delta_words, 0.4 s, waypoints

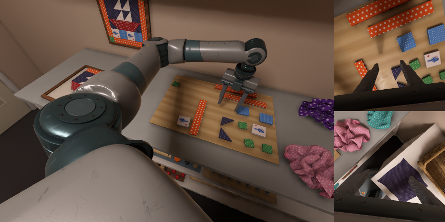R 538 305 -122, 0 100 0, 32 0 -95, 128. L 286 510 463, -1 100 0, 83 1 -56, 69. Base. Head 52 50. Camera 579, 0 77 64, 100 0 0

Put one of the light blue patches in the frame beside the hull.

R right 1 near 1 L right 174 down 3 near 39 ccw 10 B500500500 E500500
